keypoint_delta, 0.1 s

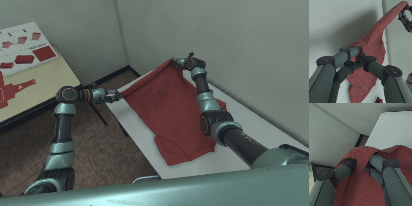R 139 519 707, -32 50 80, 74 66 -12, 0, tips 0 -7 146, 12 2 147, -12 4 147. L -190 519 414, 68 57 46, 60 -79 9, 0, tips 0 2 145, 12 -7 147, -12 0 145. Base. Head -6 54. Camera 709, 0 82 58, 100 0 0

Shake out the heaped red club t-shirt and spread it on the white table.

R500499499501500501501500501t500531479i500474484m500475485 L500499498500501501500501501t500470479i500526485m500519488 B523514503
